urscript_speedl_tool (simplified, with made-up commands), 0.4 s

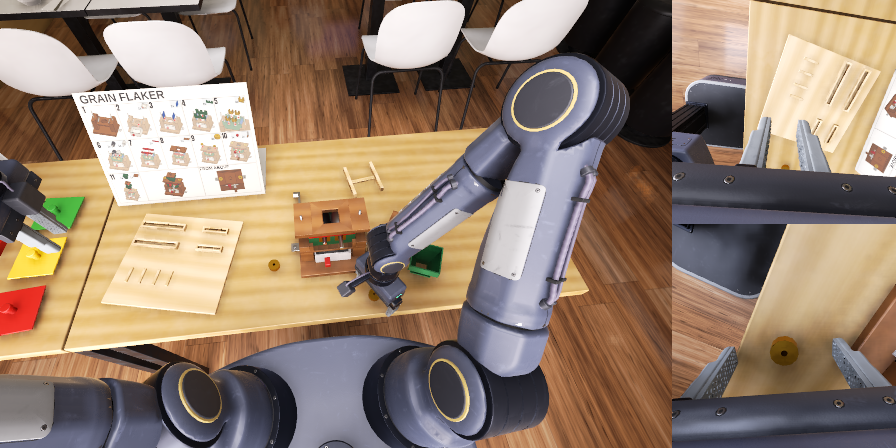R 94 712 258, 1 100 -1, -59 1 81, 98. L -458 436 252, 1 100 0, -16 0 99, 26. Base. Camera 733, 0 84 54, 100 0 0

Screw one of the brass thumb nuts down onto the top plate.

right: speedl(in_tool([0.001, -0.001, 0.007, -0.01, 0.00, 0.00]), a=5)
right: rq_move(148)
left: speedl(in_tool([0.000, 0.000, 0.000, 0.00, 0.00, 0.00]), a=5)
left: rq_move(195)
set_base([0.000, 0.000, 0.000])
